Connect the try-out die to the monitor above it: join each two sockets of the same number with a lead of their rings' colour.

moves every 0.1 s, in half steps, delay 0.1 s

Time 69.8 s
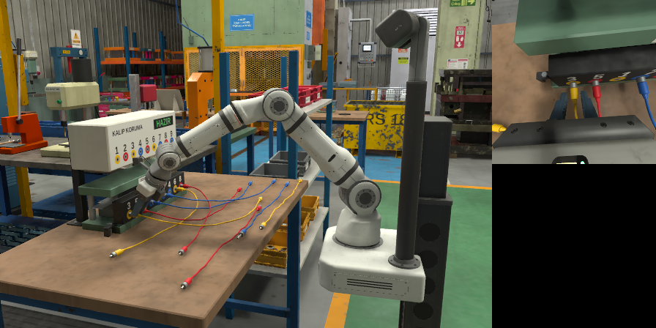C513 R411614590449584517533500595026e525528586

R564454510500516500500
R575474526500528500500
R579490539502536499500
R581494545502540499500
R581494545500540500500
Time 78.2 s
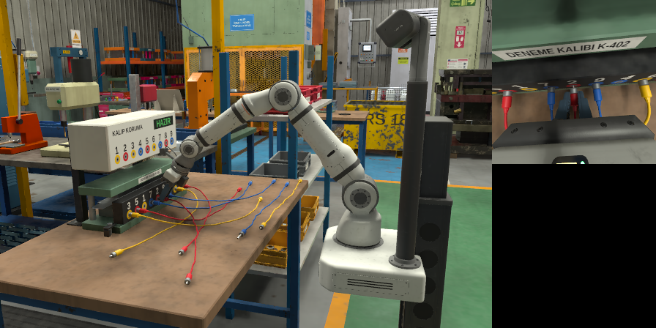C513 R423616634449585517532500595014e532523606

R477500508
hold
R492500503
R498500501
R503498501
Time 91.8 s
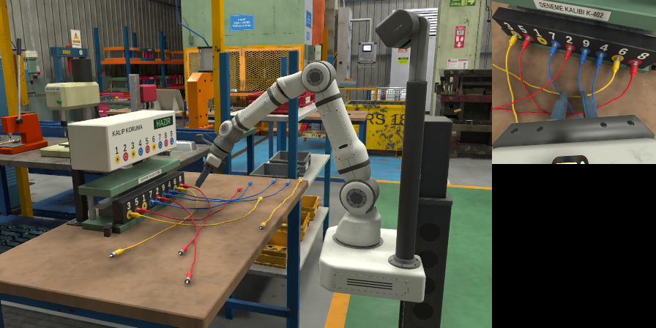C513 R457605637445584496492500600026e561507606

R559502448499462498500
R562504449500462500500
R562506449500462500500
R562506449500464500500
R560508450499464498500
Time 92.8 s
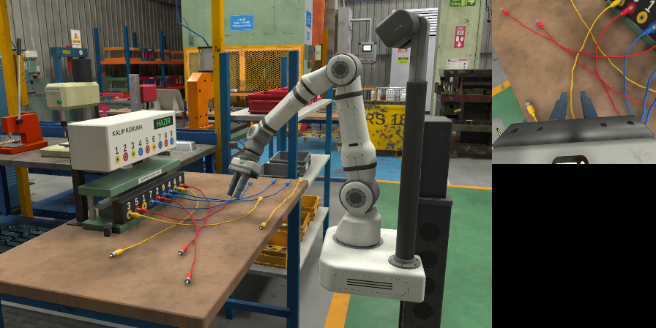C513 R488608610459584463433500574026e579502599

R563510451500464500500
R563512451500464500500
R560512453500464500500
R554510459499468498500
R542506469500476500500
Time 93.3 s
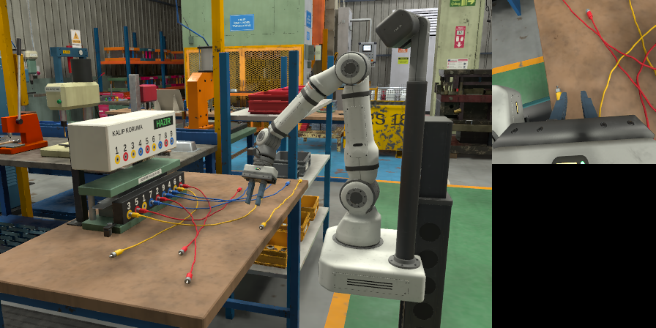C513 R507611596475584451410500544026e585501595

R527504479500484500500
R514502488500490500500
hold
hold
R500500500
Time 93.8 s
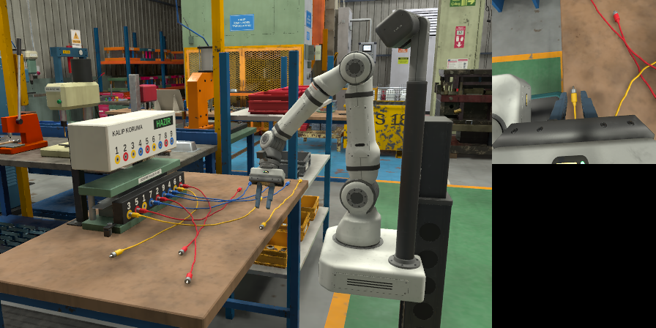C513 R513612591483584448405500531026e587501594

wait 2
R501512497
R501528494
R500544493
R503550493
R501544494500502500500
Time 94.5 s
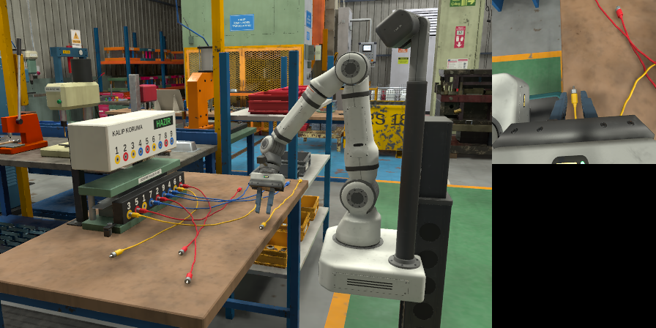C513 R513618589483584448405500531026e583502596

R501536497
R500528500
R501522502
R500512500
hold
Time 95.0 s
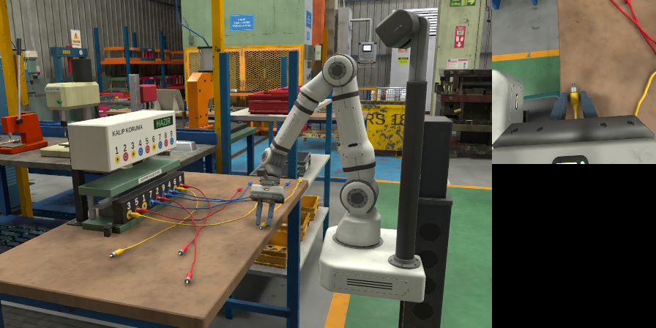C513 R513627589482584448405500532026e574503599

hold
R500500500502500499474
hold
R500500500500500500500
hold
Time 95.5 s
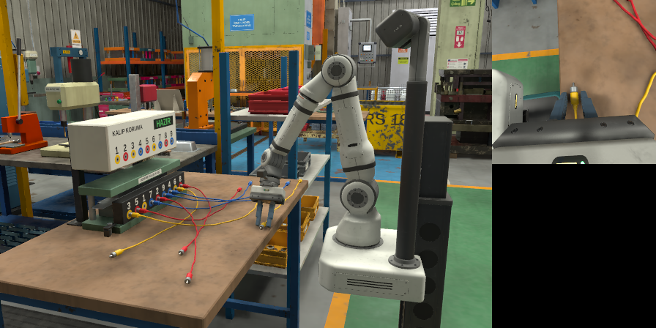C513 R513628589483584449405500532024e574503599

hold
hold
hold
hold
R497480499
R491458501
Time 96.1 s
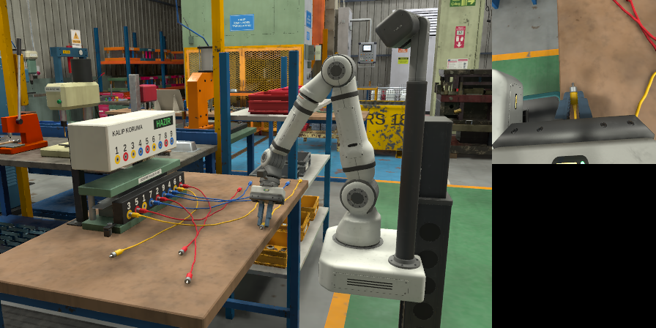C513 R513627589483584449405500532014e574503599

R473442503500508500500
R455442508500518500500
R438458512500528500500
R430474513498536501500
R425484514498540501500
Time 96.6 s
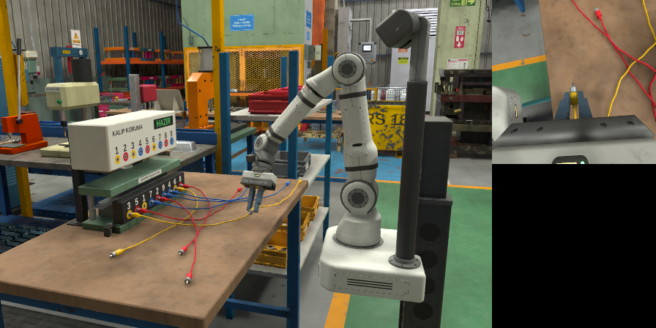C513 R505615590477584451410500543014e581502596

R426486516500540500500
R426486516500540500500
R426486516500540500500
R426486516501538502500
R427488517501538502500
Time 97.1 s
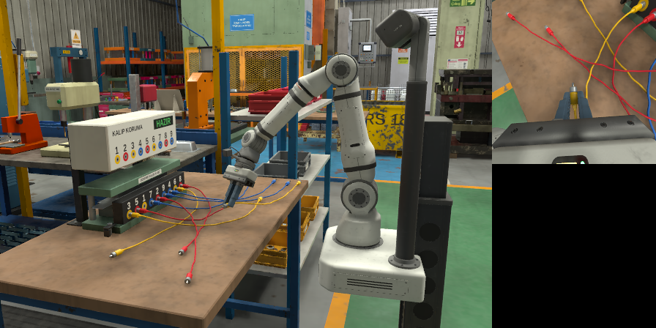C513 R485611595461584463432501573014e576502597

R427490517500540500500
R427492517500540500500
R427494517501538502500
R429498516501538502500
R429498516498540501500
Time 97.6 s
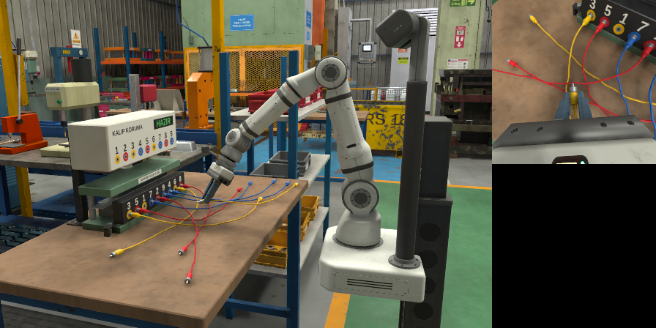C513 R465609599450584479462500592014e567504597

R429500516498540501500
R428502519500540500500
R427504517500540500500
R429504516500540500500
R430504518501540502500
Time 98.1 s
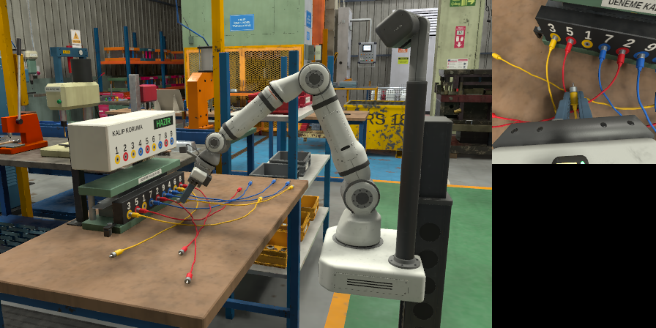C513 R446609604446584498497500600014e554509596

R431506520501540502500
R432510517500538500500
R437524518500526500500
R446536517500514500500
R457530515499506503500
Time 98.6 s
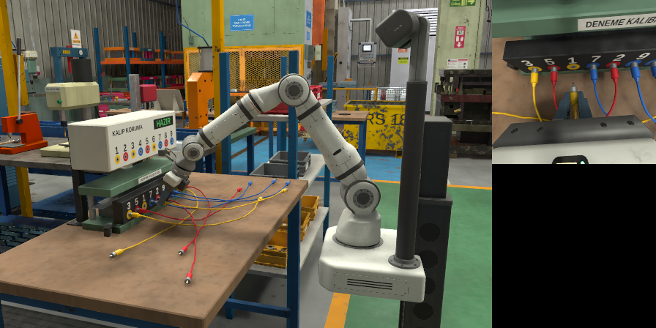C513 R426614609449584517530500595014e538517595

R469516511
R484504506
hold
R500498500
R500498500
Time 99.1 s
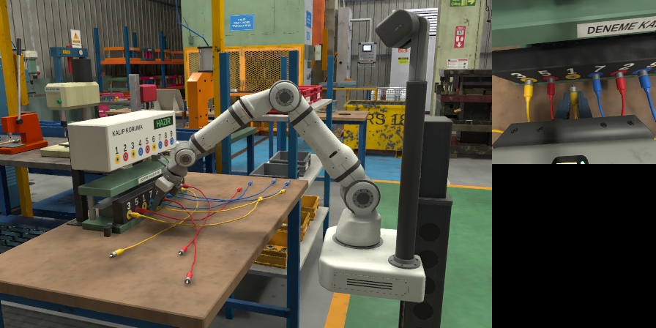C513 R420617611448584517532500595014e531522596

hold
R500500500
hold
R493500504500502500500
R486500507
R483500507
R483500507
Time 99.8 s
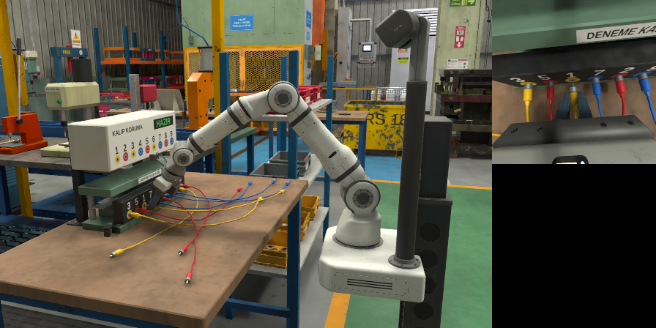C513 R418617612448584518532500595014e530523596

R484498506
R483500507
R477500508
R475500509
hold
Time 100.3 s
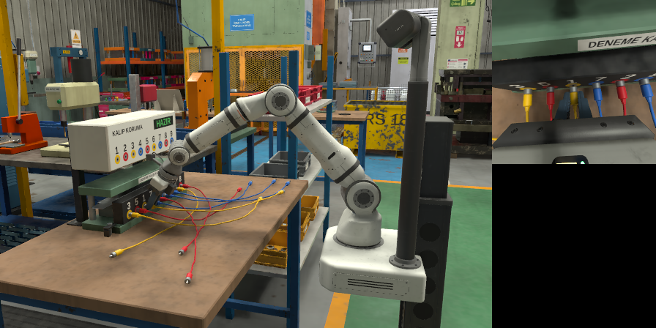C513 R416617613450585517532500595014e527525596

hold
R491500504
R498500501
R503500501
R504500499
